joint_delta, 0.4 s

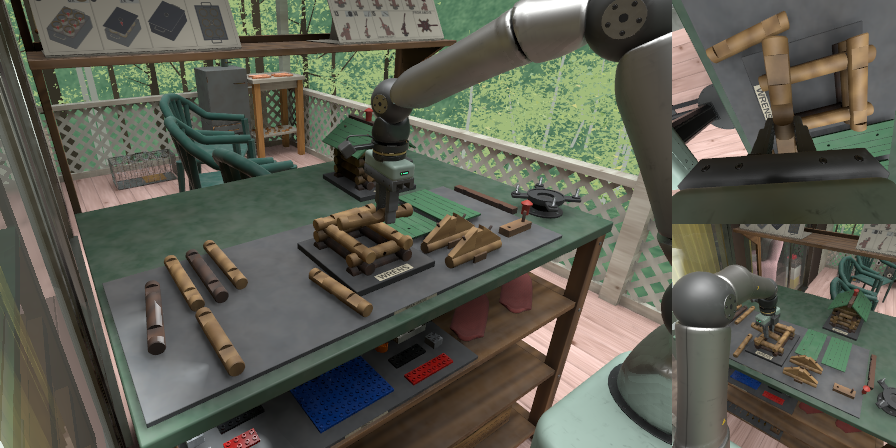R joints -18 23 -5 96 2 61 -67, 543 126 139, 2 -1 -100, 99 -17 2, 26. Torso joints 474. Camera -55 643 504, 75 -50 -44, -55 -83 0

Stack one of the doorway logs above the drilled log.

R533519517529495449392492
